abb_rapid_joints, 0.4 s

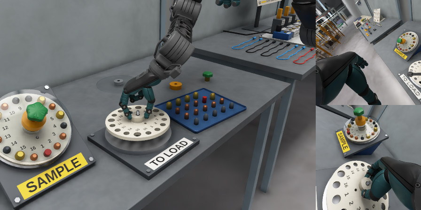R joints 18 10 -39 81 -18 -86 88, 535 -159 89, 2 0 -100, 64 -76 1, 31, tips 15 23 124, 24 69 125, 6 68 125, -10 42 56. L joints 27 -7 -20 122 -11 -115 15, 499 94 436, 0 0 -100, -100 0 0, 96, tips 15 12 123, 21 -106 124, 4 -106 125, -13 -107 122. Torso joints 562. Base. Camera 1038 378 507, -65 -60 -47, -68 73 1
T_ROB_R: MoveAbsJ [18.4,10.5,-39.5,81.1,-18.0,-86.4,87.7], vmax, fine, tool0;
T_ROB_R: g_MoveTo 30.9;
T_ROB_R: Set_thumb [14.8,22.6,124.2];
T_ROB_R: Set_index [23.8,69.0,125.3];
T_ROB_R: Set_middle [5.6,68.0,125.5];
T_ROB_R: Set_ring [-10.3,42.3,56.2];
T_ROB_L: MoveAbsJ [27.1,-7.0,-20.4,122.2,-10.9,-114.8,14.6], vmax, fine, tool0;
T_ROB_L: g_MoveTo 96.0;
T_ROB_L: Set_thumb [15.1,12.0,123.1];
T_ROB_L: Set_index [21.1,-105.7,124.2];
T_ROB_L: Set_middle [4.0,-106.2,125.3];
T_ROB_L: Set_ring [-12.5,-106.9,121.5];
Set_torso [561.6];
Set_base [0.0,0.0,0.0];

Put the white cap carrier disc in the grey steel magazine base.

T_ROB_R: MoveAbsJ [18.3,10.2,-39.6,79.3,-18.4,-84.9,88.4], vmax, fine, tool0;
T_ROB_R: g_MoveTo 16.2;
T_ROB_R: Set_thumb [16.9,50.3,115.2];
T_ROB_R: Set_index [22.0,55.2,121.5];
T_ROB_R: Set_middle [5.3,54.8,120.3];
T_ROB_R: Set_ring [-10.3,42.1,56.6];
T_ROB_L: MoveAbsJ [27.1,-7.0,-20.5,122.2,-10.9,-114.8,14.6], vmax, fine, tool0;
